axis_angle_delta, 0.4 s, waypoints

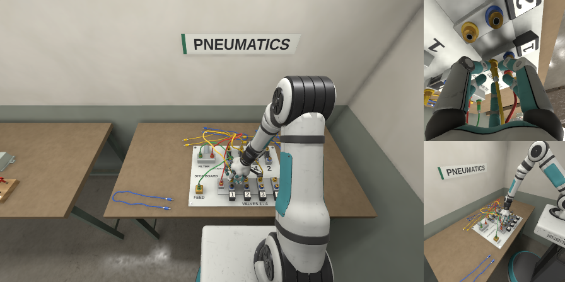R 474 76 88, -2 31 -95, -18 93 31, 36, tips 0 -25 146, 24 -8 146, 15 21 147, -16 24 146, -24 -8 147. Base. Camera 20 187 933, 64 0 -77, 0 -100 0

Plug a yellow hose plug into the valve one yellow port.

position: 0.4 -3.2 5.9; gripper: 5.4; thumb: 0.0 -0.8 0.0; index: 0.7 -0.2 0.0; middle: 0.5 0.6 0.0; ring: -0.7 0.9 0.0; little: -0.7 -0.2 0.0
base: 0.0 0.0 0.0
